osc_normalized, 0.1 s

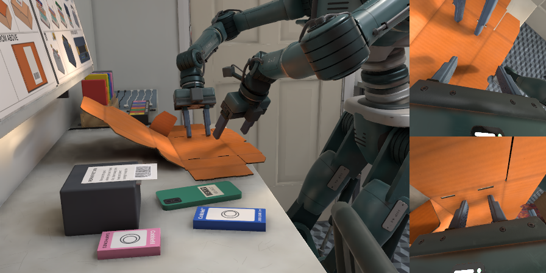R 439 -89 18, -2 47 -88, -100 -4 0, 42. L 364 -16 34, 27 -51 -82, -90 -43 -3, 81. Base. Camera 612 1005 302, -17 -95 -26, -98 18 -3

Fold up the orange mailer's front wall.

[0.000, 0.000, 0.000, 0.000, 0.000, 0.000, 0.24, -0.029, 0.018, 0.003, 0.086, -0.050, -0.024, 0.17, 0.000, 0.000, 0.000]
